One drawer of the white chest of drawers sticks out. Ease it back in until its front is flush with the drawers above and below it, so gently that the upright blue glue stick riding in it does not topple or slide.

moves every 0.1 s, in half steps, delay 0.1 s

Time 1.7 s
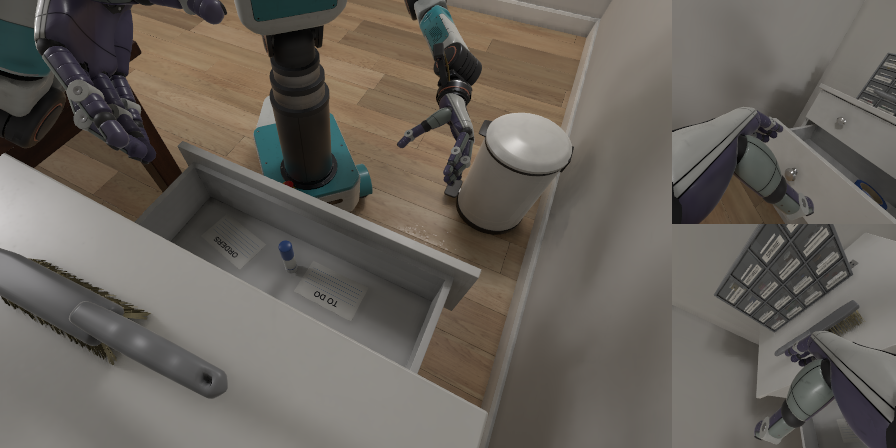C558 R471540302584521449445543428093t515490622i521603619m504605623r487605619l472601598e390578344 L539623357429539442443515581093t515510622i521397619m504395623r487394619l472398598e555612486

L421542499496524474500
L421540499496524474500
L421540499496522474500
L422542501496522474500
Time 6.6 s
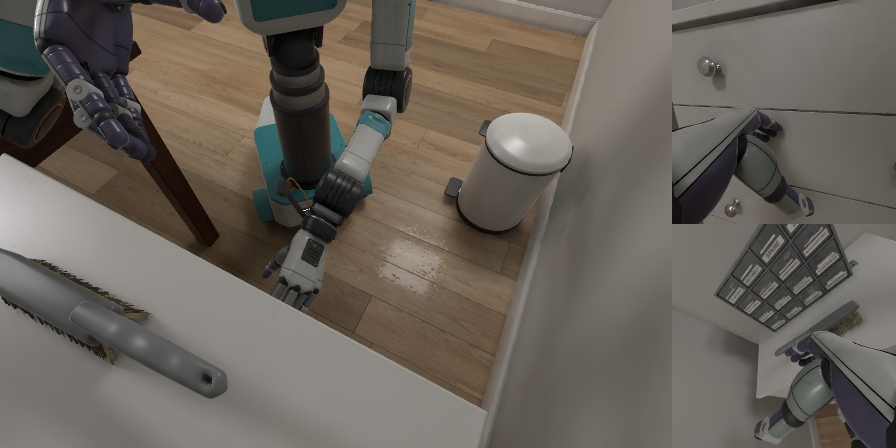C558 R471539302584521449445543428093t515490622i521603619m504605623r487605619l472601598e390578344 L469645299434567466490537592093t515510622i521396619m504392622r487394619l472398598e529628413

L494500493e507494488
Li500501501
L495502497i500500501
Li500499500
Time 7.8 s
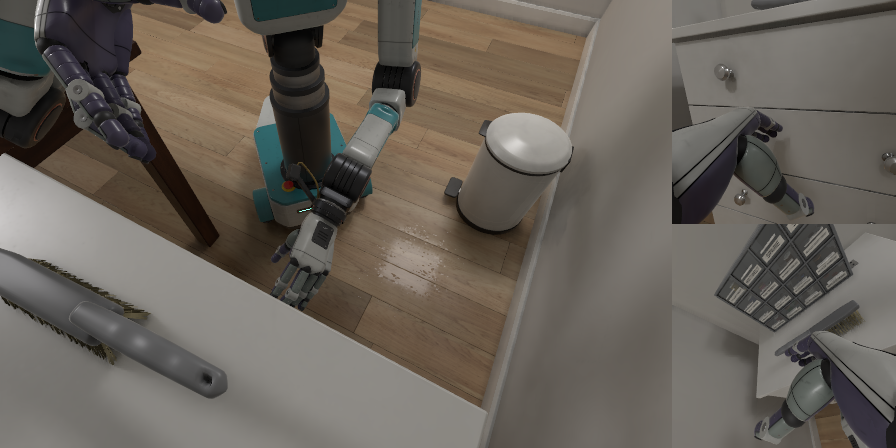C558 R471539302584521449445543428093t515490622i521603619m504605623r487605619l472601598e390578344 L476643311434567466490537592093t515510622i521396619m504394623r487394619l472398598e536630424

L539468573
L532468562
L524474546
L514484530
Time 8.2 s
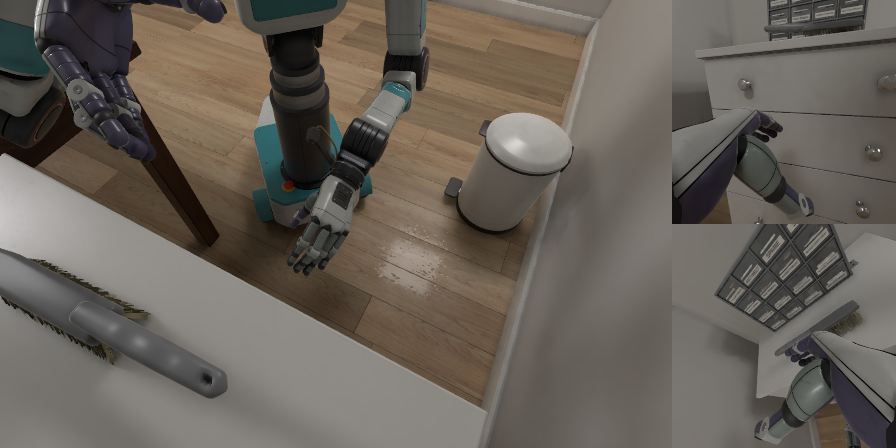C558 R471539302584521449445543428093t515490622i521603619m504605623r487605619l472601598e390578344 L482637323434567466490537592093t515510622i521396619m504395623r487394619l472398598e542630435

L506492515
hold
hold
hold
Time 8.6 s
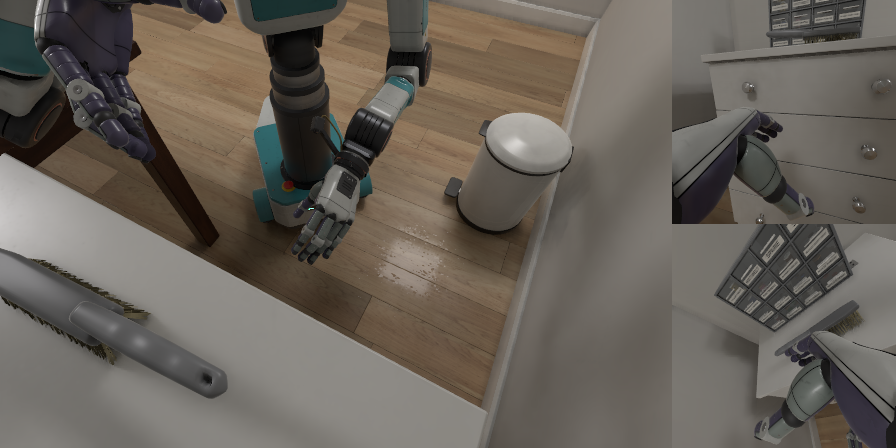C558 R471539302584521449445543428093t515490622i521603619m504605623r487605619l472601598e390578344 L484635326434567466490537592093t515510622i521396619m504395623r487394619l472398598e544630439

hold
hold
hold
hold
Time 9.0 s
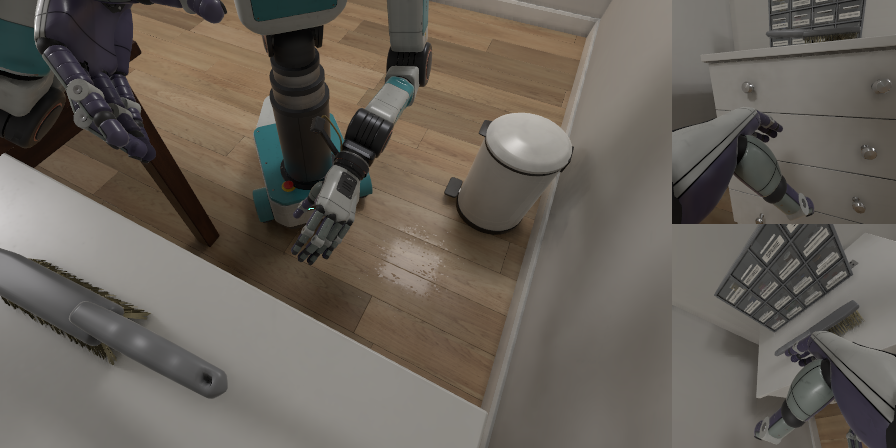C558 R471539302584521449445543428093t515490622i521603619m504605623r487605619l472601598e390578344 L484635326434567466490537592093t515510622i521396619m504395623r487394619l472398598e544630439

hold
hold
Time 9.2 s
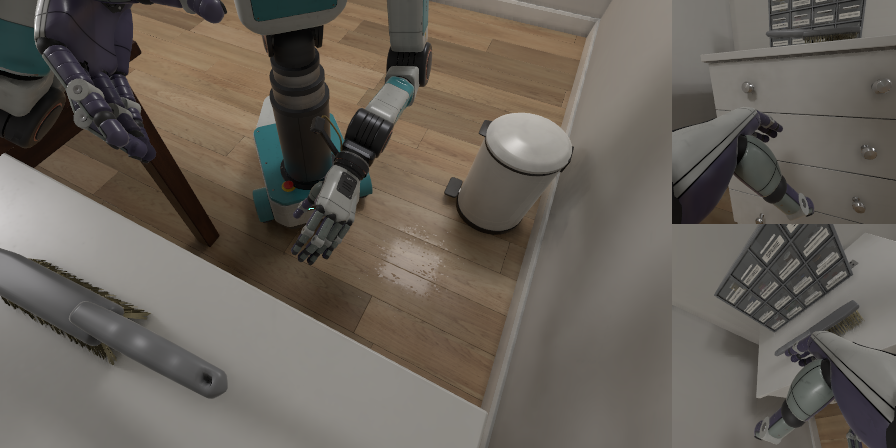C558 R471539302584521449445543428093t515490622i521603619m504605623r487605619l472601598e390578344 L484635326434567466490537592093t515510622i521396619m504395623r487394619l472398598e544630439

hold
hold
hold
hold
hold
hold
hold
hold
hold
hold
hold
hold
hold
hold
hold
hold
hold
hold
hold
hold
hold
hold
hold
hold
hold
hold
hold
hold
hold
hold
hold
hold
hold
hold
hold
hold
hold
hold
hold
hold
hold
R500500500
hold
R500498500
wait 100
done
